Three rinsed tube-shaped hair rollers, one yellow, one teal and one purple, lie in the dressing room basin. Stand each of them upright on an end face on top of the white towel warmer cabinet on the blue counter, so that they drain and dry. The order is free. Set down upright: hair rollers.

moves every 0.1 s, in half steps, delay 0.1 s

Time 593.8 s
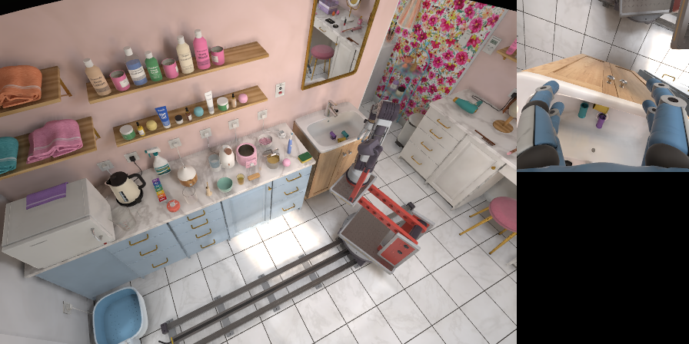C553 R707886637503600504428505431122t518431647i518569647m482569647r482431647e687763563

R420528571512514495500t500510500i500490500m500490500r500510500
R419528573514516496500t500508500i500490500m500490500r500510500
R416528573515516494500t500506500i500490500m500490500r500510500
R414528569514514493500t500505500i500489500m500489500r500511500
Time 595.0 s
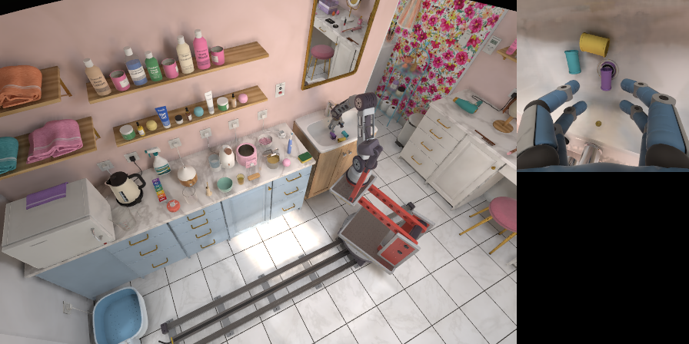C553 R661909678521595524414530458056t518461647i518534647m482534647r482466647e667778603

R501528511t500505500
Rt500503499i500495499m500495499r500505499
Rt500511498i500484496m500484496r500516496
R500500500t500502500i500501500m500501500r500499500
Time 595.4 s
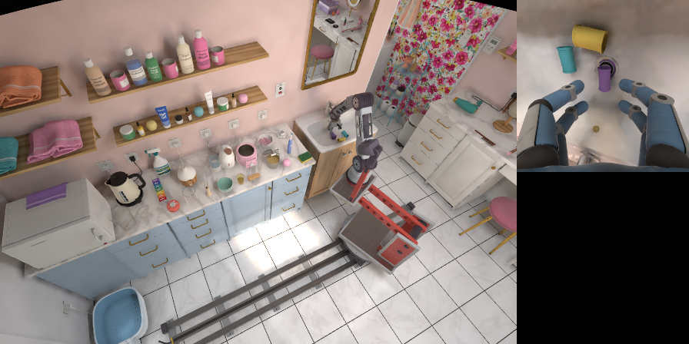C553 R662912679521595525414530458042t518468646i518527646m482527646r482473646e666780606

Ri500505501m500505501r500495501
Rt500497501
R502500501
hold
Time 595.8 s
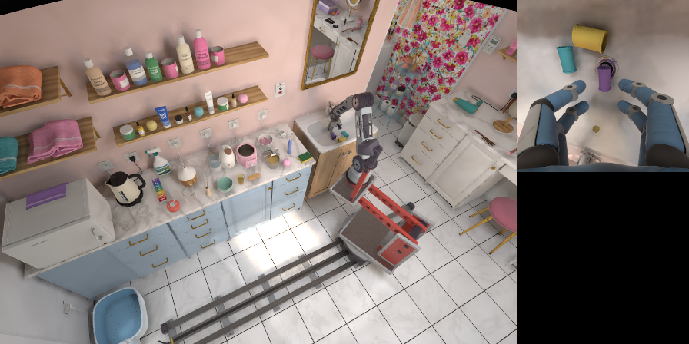C553 R662912679521595525414530458047t518468647i518531647m482531647r482469647e666780606

R502500501
hold
hold
hold
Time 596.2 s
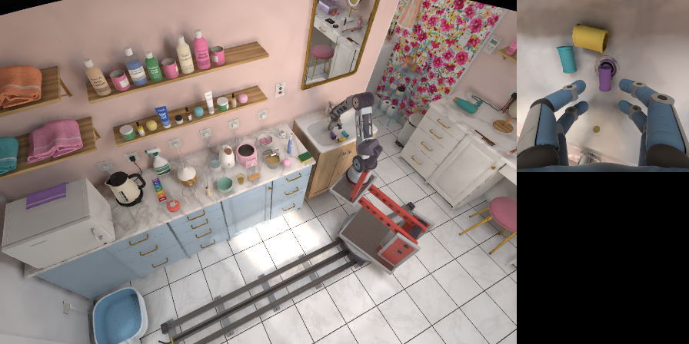C553 R662912679521595525414530458047t518468647i518531647m482531647r482469647e666780606

R502528507500502497500
R503556515499504494500
R505574519
R509570518500502497500
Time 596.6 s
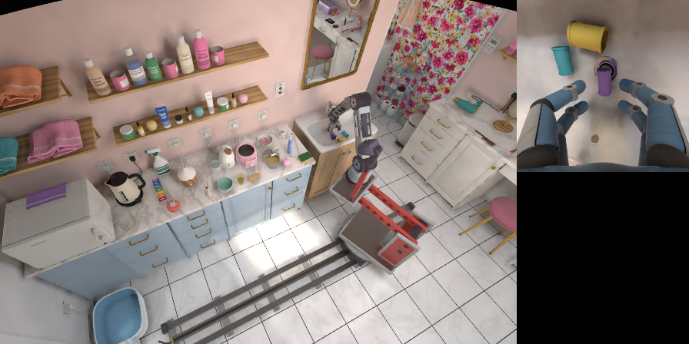C553 R662922682524594524414532460047t518468647i518531647m482531647r482469647e664786613

R511564515
R511552512
R511538509
R508528506
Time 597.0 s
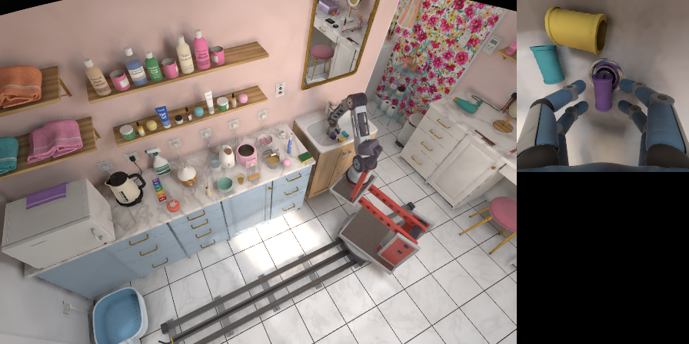C553 R665933685525594523414532460047t518468647i518531647m482531647r482469647e663794622

hold
R502504501
hold
hold
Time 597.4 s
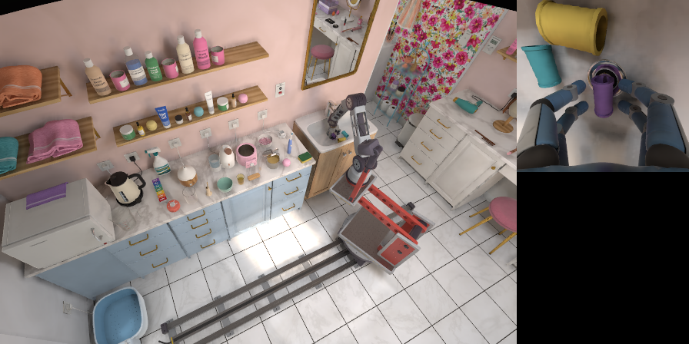C553 R665935685525594523414532460046t518468647i518531646m482531647r482469647e663795623

R500504500t500502500i500499501m500498500r500502500
R500508500t500505500i500496500m500495500r500505500
Rt500505500i500496501m500495500r500505500
Rt500506500i500496501m500495500r500505500
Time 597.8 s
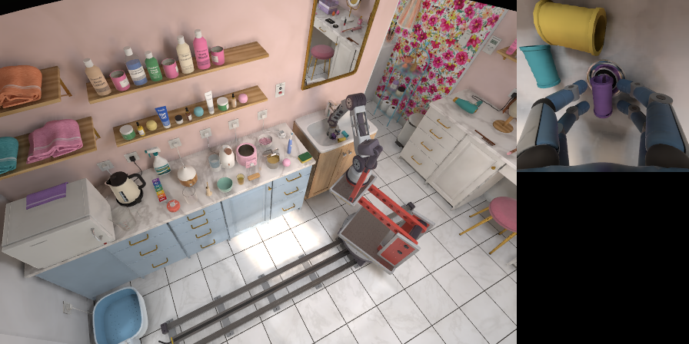C553 R665936685524594523414532460037t518472647i518526646m482528647r482472647e663796623

Rt500506500i500497501m500495500r500505500
Rt500506500i500496501m500495500r500505500
Rt500506500i500496501m500495500r500505500
Rt500501500i500501501m500495500r500505500
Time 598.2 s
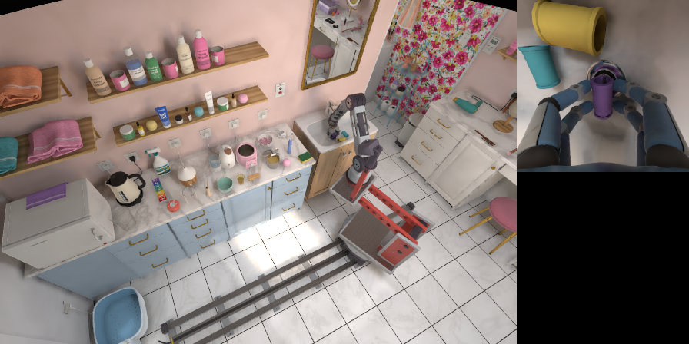C553 R665936685525594523414532460027t518478647i518521646m482523647r482478647e663796623

Rt500500499i500502500m500499500r500502500
Rt500506498i500494498m500493498r500506498
Rt500512496i500487496m500487495r500512495
Rt500514495i500482494m500482493r500517493
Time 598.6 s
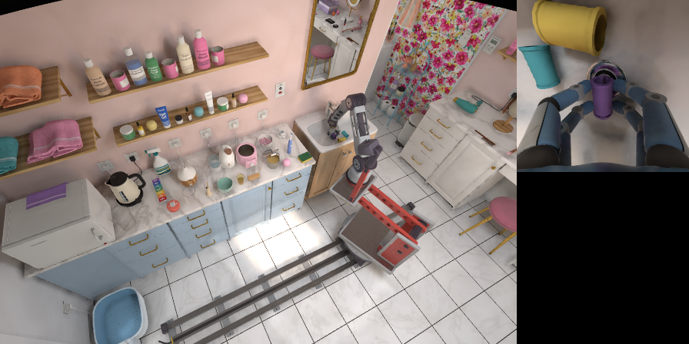C553 R665936685525594523414532460026t518479647i518521646m482521647r482479646e663796624

Rm500483494r500516494
Rt500513496
hold
hold
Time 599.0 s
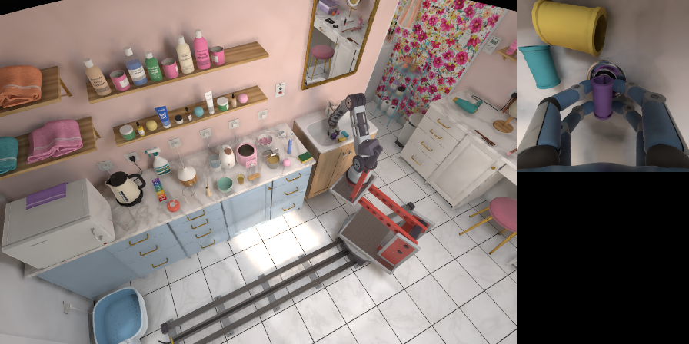C553 R665936685525594524414533460025t518479647i518520646m482521646r482480646e663796624

R495476496500502500500
R490450490
R484424476497504500500
R478414467494508501500
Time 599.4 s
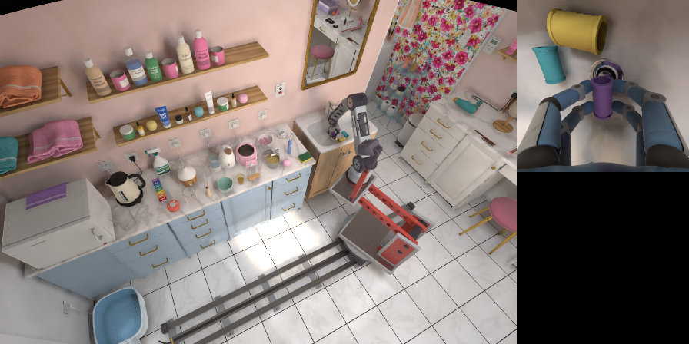C553 R663927683525594523414532461025t518479647i518520646m482521646r482480646e663790617

R473406460493514499500
R470408455491518498500
R467410449488520498500
R464412447487522500500
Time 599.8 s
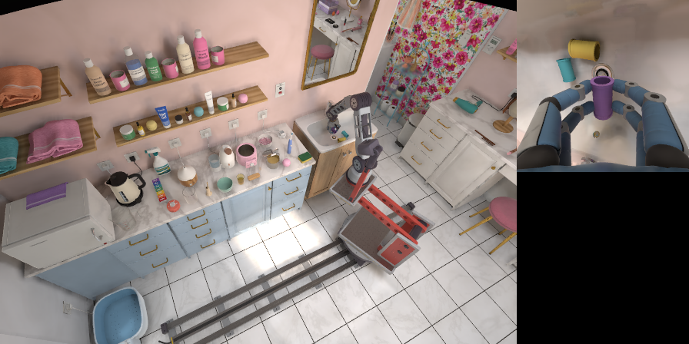C553 R657907673528595514410531470025t518479647i518520646m482521646r482480646e663779603

R462414445486522501500
R461416444484524500500
R458418444484526500500
R456420443483528502500
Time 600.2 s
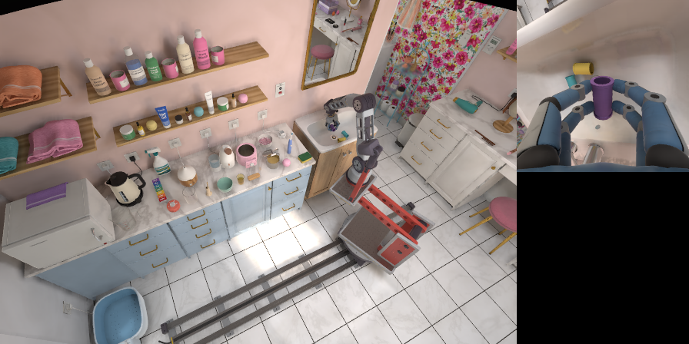C553 R649889660528596500406528483025t518479647i518520646m482521646r482480646e664773591

R455418445483528502500
R454420446482530503500
R451422446482530503500
R451422446481530505500
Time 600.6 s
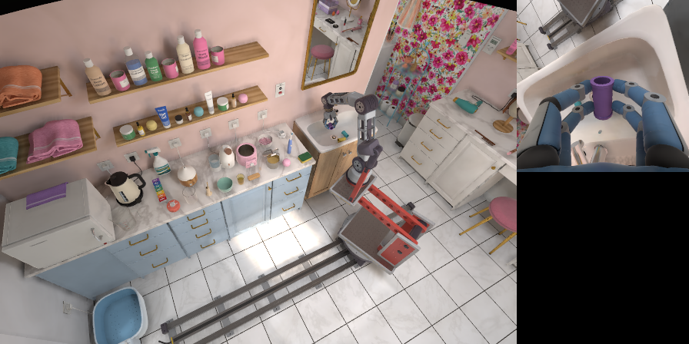C553 R639872648524596483403525500025t518479647i518520646m482521646r482480646e664770584

R448422447479532506500
R446422450481532507500
R444424451481532507500
R443426453480532509500
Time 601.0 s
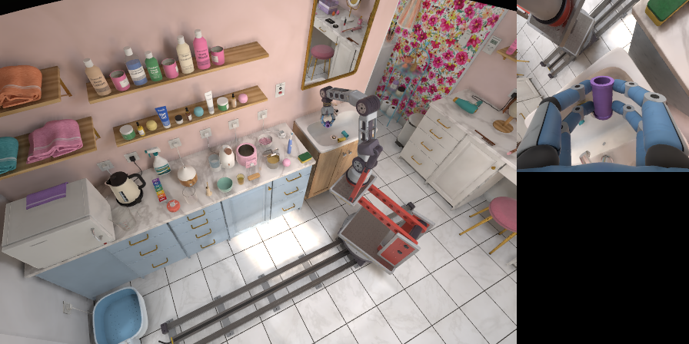C553 R627856636514593467404521518025t518479647i518520646m482521646r482480646e665769580

R442428457480534512500
R442428460480534512500
R441430462481532513500
R440432463481532513500
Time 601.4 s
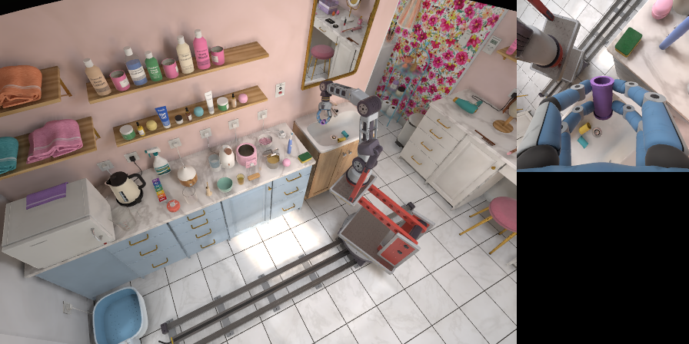C553 R614840627497588453409516538025t518479647i518520646m482521646r482480646e666768577

R439432467483532514500
R437434469483530517500
R438434472483530517500
R437436476485530518500
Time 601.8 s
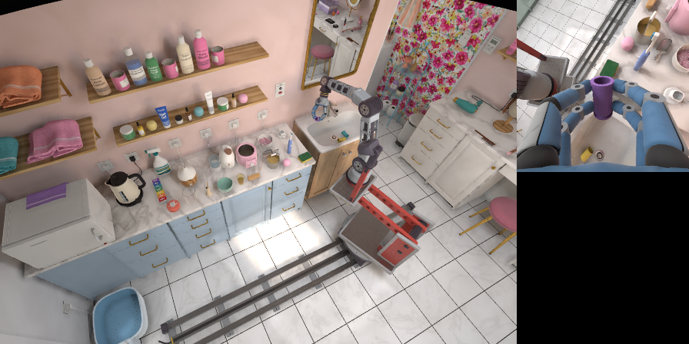C553 R601826620476581446418512555025t518479647i518520646m482521646r482480646e667767574

R434436479485530518500
R433436481485530521500
R430438484487530523500
R432440485489530522500
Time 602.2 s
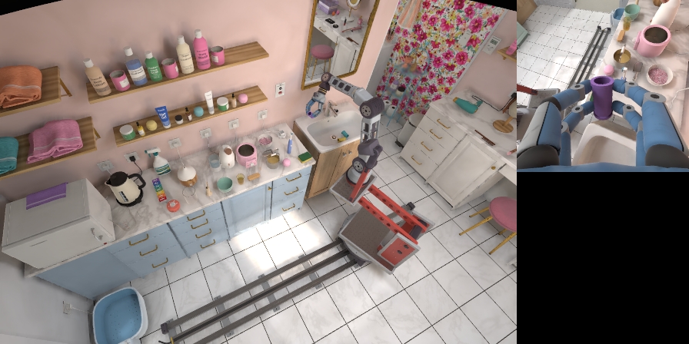C553 R586812615453570446430507571025t518479647i518520646m482521646r482480646e668766571

R430440491489530522500
R430440494489528522500
R432448498491526524500
R438452500495524522500
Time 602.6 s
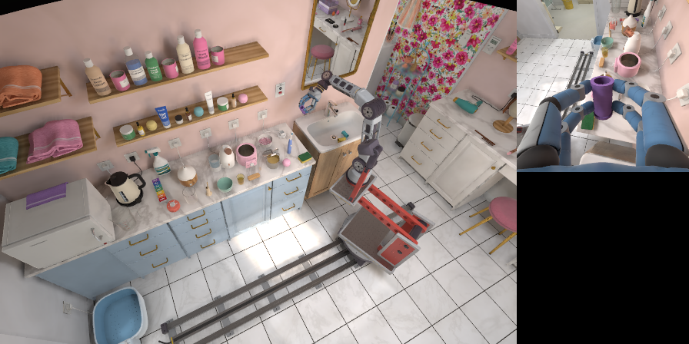C553 R571799614433558453444503583025t518479647i518520646m482521646r482480646e669765568

R446460502495520519500
R456468503496516515500
R476482504498510509500
hold
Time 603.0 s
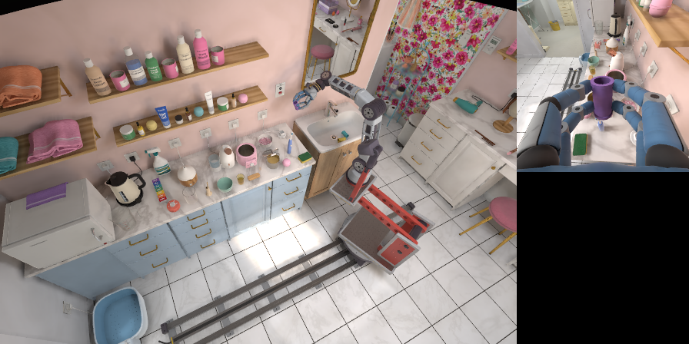C553 R561792614423549459453500589025t518479647i518520646m482521646r482480646e669765567

hold
hold
hold
B501502500
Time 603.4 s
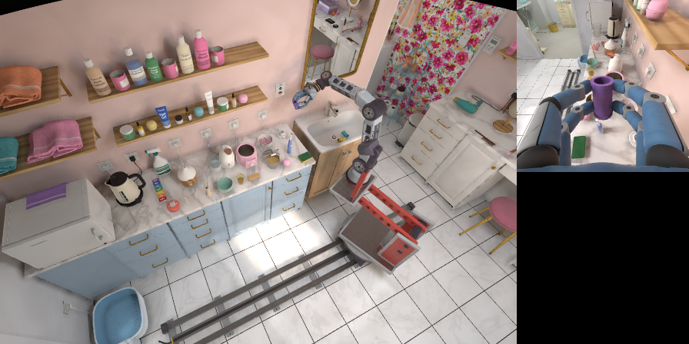C553 R561792615423549460454500589025t518479647i518520646m482521646r482480646e669765566

B502505501
B504510502
B506515503
B508520504
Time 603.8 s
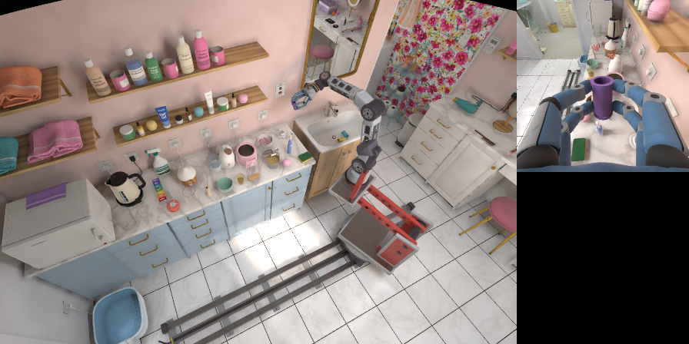C553 R557792612423549459453500588025t518479647i518520646m482521646r482480646e665765564

B509524505
B511528506
B513532507
B515536507
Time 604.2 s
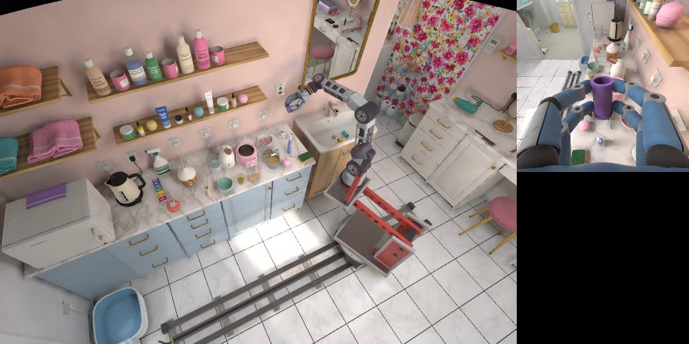C553 R544792604424549458452500588025t518479647i518520646m482521646r482480646e653765558

B516539508
B518543509
B520546510
B522550510
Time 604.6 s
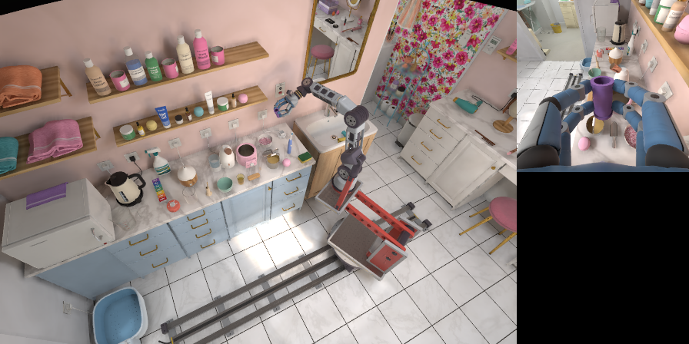C553 R523792591425549456450500586025t518479647i518520646m482521646r482480646e634765548

B523552511
B525555512
B527558512
B529560512
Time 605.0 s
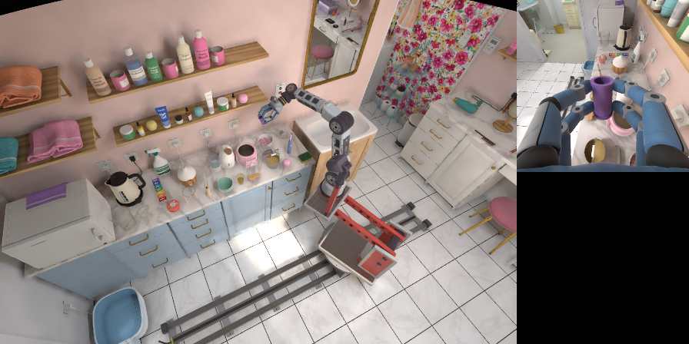C553 R497792573426549454447500585025t518479647i518520646m482521646r482480646e608765534

B530562513
B531563514
B533564514
B534566514
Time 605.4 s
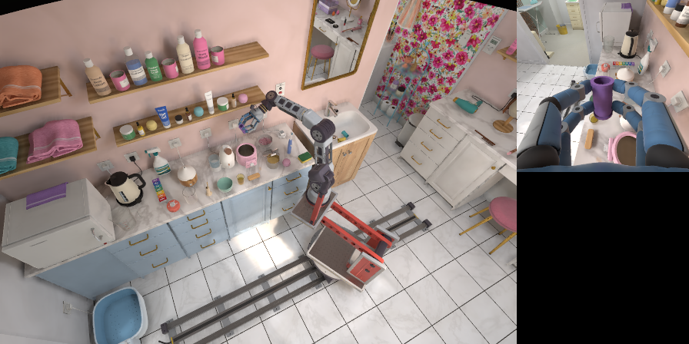C553 R466792553428549451443500582025t518479647i518520646m482521646r482480646e579765518

B536567514
B537567514
B538567514
B539567515
